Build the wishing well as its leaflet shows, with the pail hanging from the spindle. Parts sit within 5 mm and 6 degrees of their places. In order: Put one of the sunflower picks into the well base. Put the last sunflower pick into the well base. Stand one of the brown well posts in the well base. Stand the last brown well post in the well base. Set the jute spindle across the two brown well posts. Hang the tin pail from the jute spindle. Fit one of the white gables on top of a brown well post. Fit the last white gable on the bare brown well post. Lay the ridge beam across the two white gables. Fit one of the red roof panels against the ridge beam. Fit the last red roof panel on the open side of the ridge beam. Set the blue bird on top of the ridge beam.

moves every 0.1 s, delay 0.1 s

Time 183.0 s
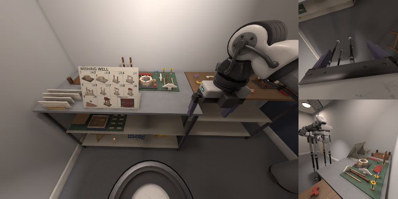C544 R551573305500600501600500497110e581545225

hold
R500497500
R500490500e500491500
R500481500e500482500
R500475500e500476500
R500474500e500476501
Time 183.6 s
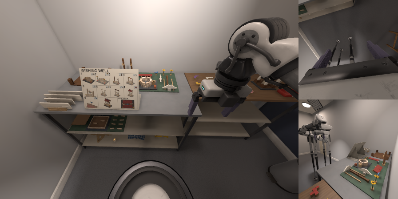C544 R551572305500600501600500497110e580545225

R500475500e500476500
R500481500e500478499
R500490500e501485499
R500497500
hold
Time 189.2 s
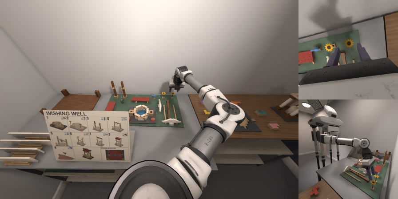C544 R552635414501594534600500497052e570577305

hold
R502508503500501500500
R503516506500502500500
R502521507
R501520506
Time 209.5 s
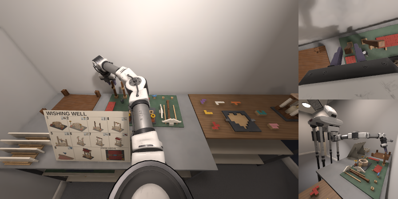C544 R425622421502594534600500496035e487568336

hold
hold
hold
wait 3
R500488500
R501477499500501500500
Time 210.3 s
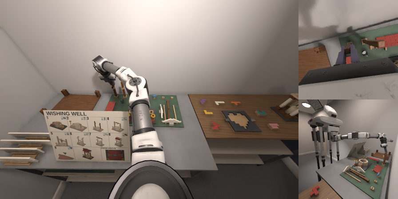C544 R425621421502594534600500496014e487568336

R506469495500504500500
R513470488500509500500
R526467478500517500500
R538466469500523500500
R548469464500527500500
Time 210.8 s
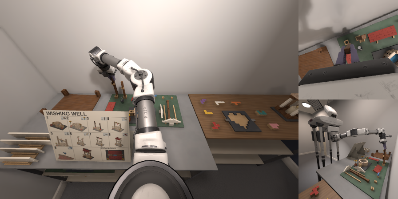C544 R434604413509594534597500475014e498557335

R553477464499529500500
R558489466499531500500
R561499468499533500500
R563508469499534500500
R563511469499533499500
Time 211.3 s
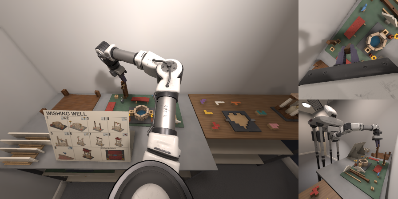C544 R463599396524594525570501428014e522547329

R562510468499533499500e544499484
R561507466499533500500e545498480
R560504464499532500500
R559501463499530500500
R555500463500526500500
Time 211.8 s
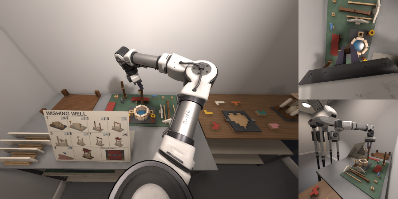C544 R493602379534594508522500402014e545545318

R549502466500523500500
R535506475499516500500
R521509485499510500500
R509510494
R503508498
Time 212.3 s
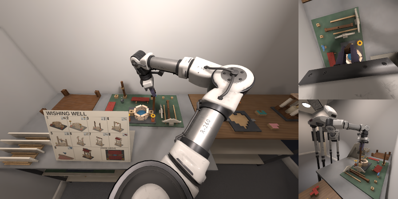C544 R509605368535594499497500400014e557544308

R500505500
hold
hold
hold
R493501501
R487503501499501501500
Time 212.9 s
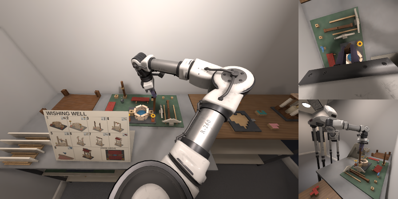C544 R508606368534594499497500400014e556544309

R487506501
R493509501500500501500
R498510500
R500510500
R500512500
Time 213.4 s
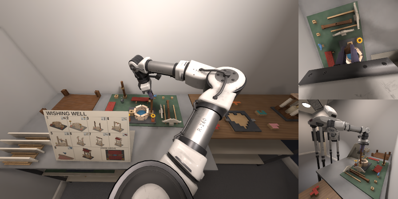C544 R505610368533594499497500400014e555547312

R500516500
R499518500
R500517500
R500512500
R500507500
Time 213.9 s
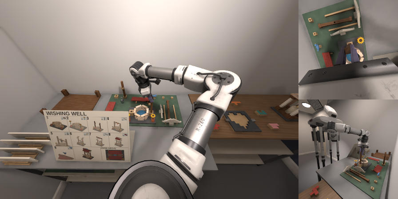C544 R505618368533594499497500400014e555550313

R500504499
hold
R500502500
hold
R500502500499500500511
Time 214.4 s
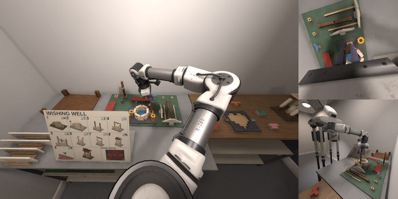C544 R504619368534594499497500400014e555550313

hold
hold
hold
hold
hold
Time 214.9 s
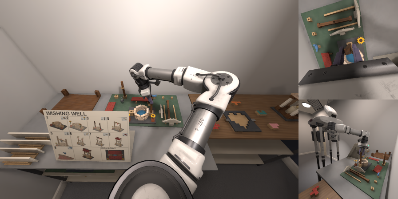C544 R504619368534594498497499400025e555551313

hold
hold
hold
hold
R499498500
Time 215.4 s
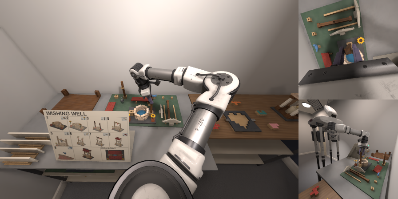C544 R505619368534594498497499400025e555551313

R496488500
R492477501
R488473503500497500500
R484476507500493500511
R474481517500484500500
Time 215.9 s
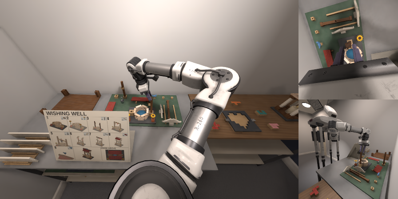C544 R500609370534594500501499400025e551546314

R462484527500475500500
R456488534501469500500
R456490535501466500500
R459492534501466500500
R461493532500466500500
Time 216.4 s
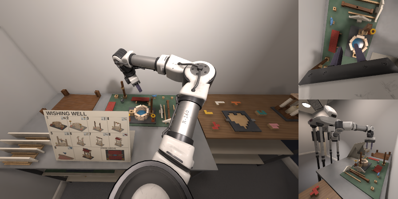C544 R480603385529594517551500414036e537547323

R462498533500466501500
R462502534500466501500
R461504535501466501500
R459505536501465500500
R456507538501465500500
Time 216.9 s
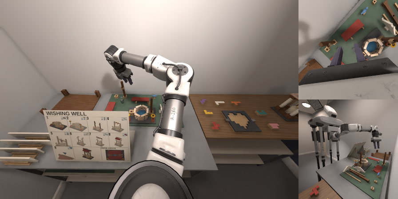C544 R460603402514594530590500457036e524552330

R456509538501466501500
R465511532501473501500
R476512524501482501500
R488511514501491500500
R496509507
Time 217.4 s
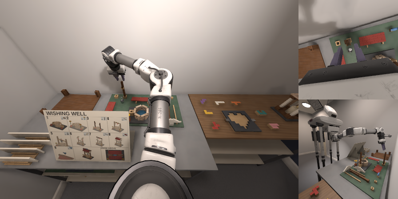C544 R444608416501594534600500497036e510560335

R500505502
hold
hold
R500500500
R500502501
R500510502
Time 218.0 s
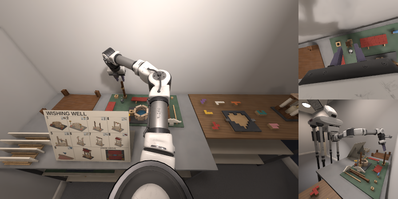C544 R444610417501594534600501497036e510561335

R500520504499501500500
R500525507
R500525509500501500500
R500519507
R500511504
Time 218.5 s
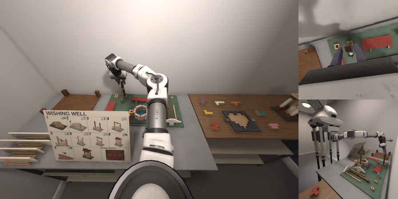C544 R444621420501594533600500496036e508566337

hold
hold
R500500500
R500500500500500500464
hold
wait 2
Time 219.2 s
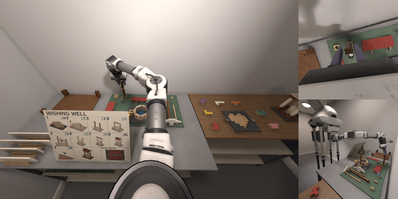C544 R444622421501594534600500496022e508567337

hold
hold
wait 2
R500488500
R501477499500502500500
R503474495500514500500
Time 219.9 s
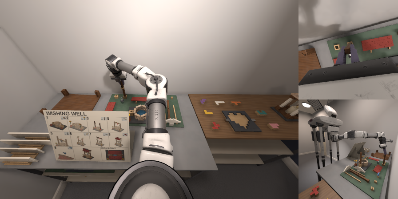C544 R445617420501594534600501495014e508565336

R506481491500526500500
R508489487500534500500
R509493485500535499500
R509496484500535499500
R508497484500535500500
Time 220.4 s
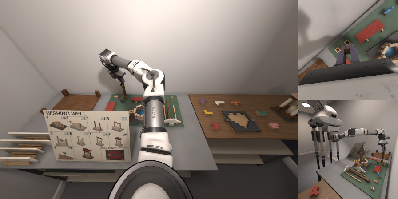C544 R448611414519594528583500444014e503559336

R509497484500536500500
R508498484500536500500
R507498484500536500500
R507498485500535500500
R506498484499535500500
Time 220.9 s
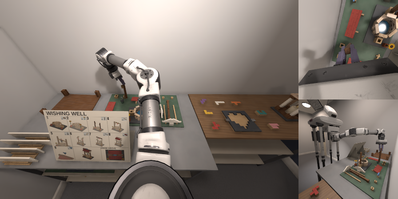C544 R452610406531594512534500406014e498559336

R507498485500535500500
R505498484500535500500
R505498485500535500500e495498500
R505498485499535499500e495498499
R505497485500536499500e499495499
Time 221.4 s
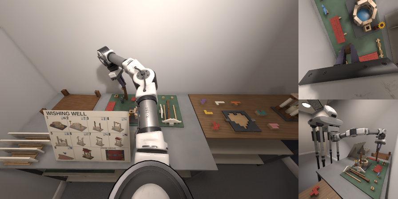C544 R455609398532594491473500404014e496559335

R504498485500536500500e504494499
R504497486500535500500
R504497486500535500500
R503497486500535500500
R503498487500536500500
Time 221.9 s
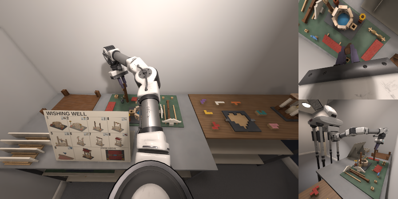C544 R457608391521594474422500437014e501557335

R502497487500535500500
R503497487500535500500
R503497487500535500500
R502497488500536500500
R502497488499536500500
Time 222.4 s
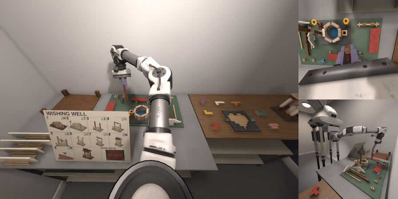C544 R458607384502594467400500494014e514556334

R502496488499536500500
R503496488500535500500
R503496489500535500500
R503496489500535500500
R503496489499536500500
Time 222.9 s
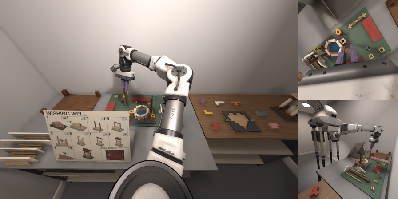C544 R459605379482594472416500554014e531551328

R503496488499536500500e533495483
R504496488500535500500e533499483
R505496489500535500500e532499482
R505497488499535500500e530499482
R505498488499535500500e528499481
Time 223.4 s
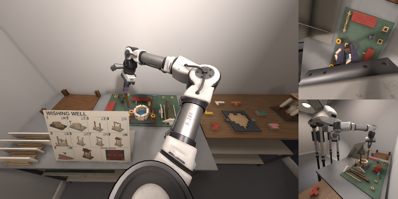C544 R461603373468594487463500593014e547549319

R505504489500533500500e522494481
R504509492500530500500
R502511496499519500500
R501509499
hold
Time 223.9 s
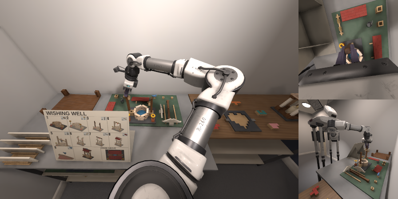C544 R463606369465594500503501600014e554546312

R500502500
hold
hold
R504504501501501499500
R508509502501501498500
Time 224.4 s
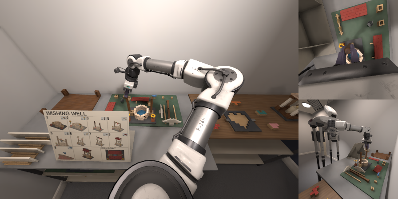C544 R463607369466594501503500600014e554546312

R507510502
R503510501
R500513500
R500516500
R500517500
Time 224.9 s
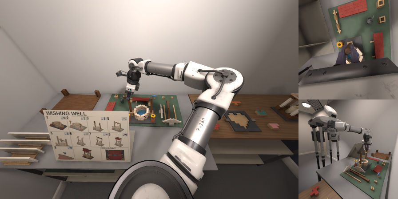C544 R465613370467594501503500600014e554548313

R500517500
R500513500
R500508500
hold
R500503500
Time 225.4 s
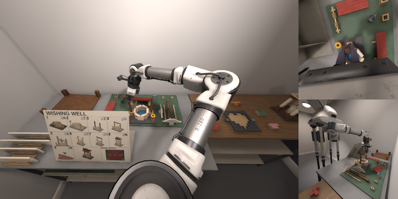C544 R465618370467594501503500600014e554550314

hold
hold
R500503500500500500511
hold
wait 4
R500499500
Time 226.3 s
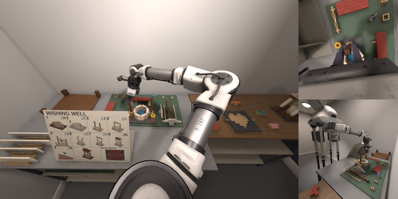C544 R465619370467594501503500600025e555550313

hold
hold
hold
hold
R504488500
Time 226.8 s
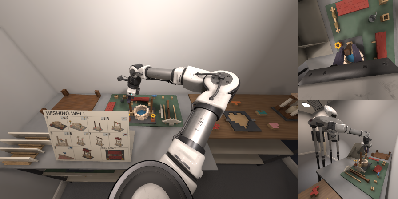C544 R465619370467594501503500600025e555550313

R507477500500499500500
R509469499500493499500
R505470496500486498500
R496475493500477497500
R486483491500471497500
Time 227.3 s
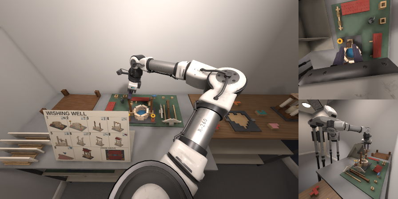C544 R467606368469595496485500599025e554546312

R481496491501467497500
R481507491501467497500
R483515493502467497500
R485517494502467497500e479517520
R487518495502466497500
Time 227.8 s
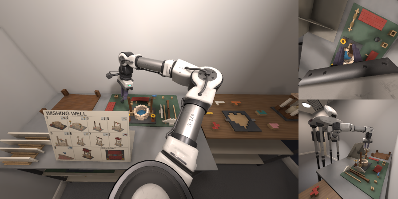C544 R458609364481597483433500575025e543552322

R487518496503466498500
R488517497503467498500
R488517497503467498500
R488517498504467499500
R488517498504467500500
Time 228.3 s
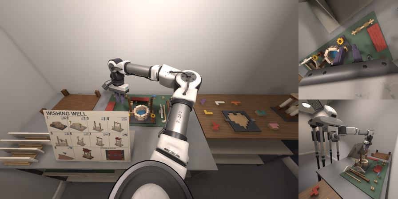C544 R452618363496598482403500525025e534558329

R488516497503467500500
R487516497503467500500
R487516498504467500500
R486516498504466501500
R486515498503466501500
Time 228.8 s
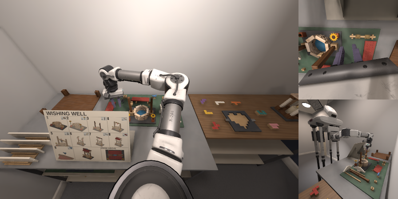C544 R445626361505599488406501467025e526563333

R485516497503467502500
R485517497503467502500
R485517498503467503500
R484518498502467503500
R483519497502467503500
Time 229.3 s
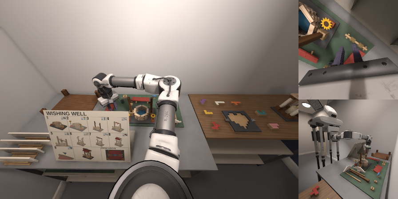C544 R438635360506600496440500420025e520568335

R483520496502466503500
R483522496501467503500
R487524498501470503500
R490524499501474503500
R495518499500484502500
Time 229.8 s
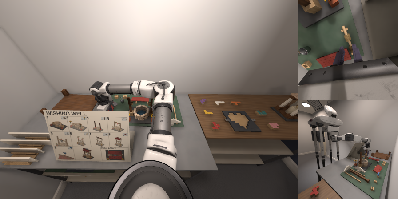C544 R430646359502600501490501400025e516575336

R498511499
R499505500500499501500
hold
hold
hold
R501506499
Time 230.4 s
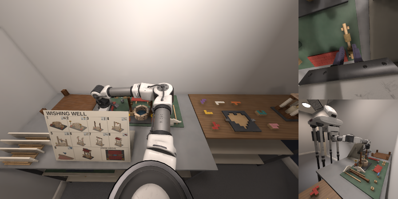C544 R430649359500600501496501400025e516577336

R501513498
R500518498
R500517499
R500512500
R500506500500500501500
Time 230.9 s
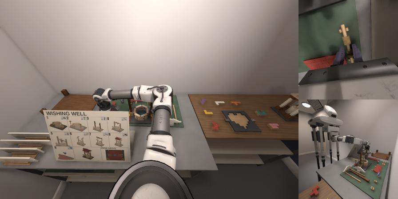C544 R430656358500600501496501400025e516581337

hold
R500501500
hold
R500500500500500500475
hold
hold
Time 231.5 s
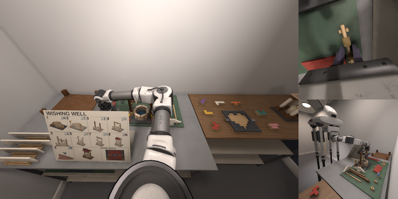C544 R430657358500600501496501400025e516581336

hold
hold
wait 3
R501490500
R504478500
R514464501
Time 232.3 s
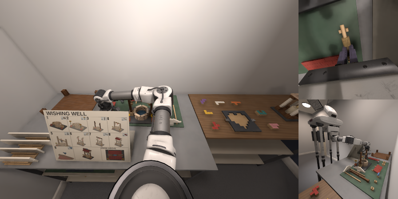C544 R430655358500600501496501400009e517579336

R524455501
R532449501e532476490
R536447501
R539448501499500499500
R541450501
